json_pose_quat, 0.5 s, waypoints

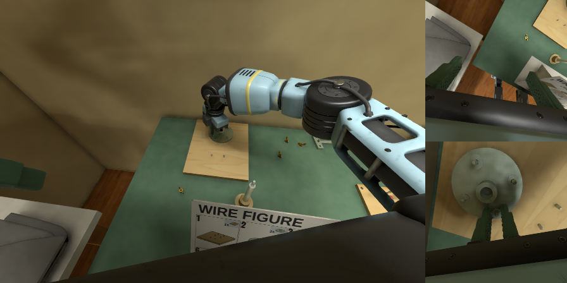R 627 -96 32, 0 0 -100, -94 -35 0, 17. L 303 222 381, 25 1 -97, 0 -100 -1, 110. Base. Head -10 52. Camera 201 -13 533, 61 -11 -79, -17 -98 0
{"right": {"position": [0.627, -0.096, 0.032], "rotation": [0.000, -0.821, 0.570, 0.003], "gripper": 0.017}, "left": {"position": [0.303, 0.222, 0.381], "rotation": [0.003, -0.992, 0.000, -0.126], "gripper": 0.110}, "base": [0.000, 0.000, 0.000], "head": [-0.174, 0.907]}

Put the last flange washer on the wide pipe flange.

{"right": {"position": [0.627, -0.096, 0.025], "gripper": 0.015}}
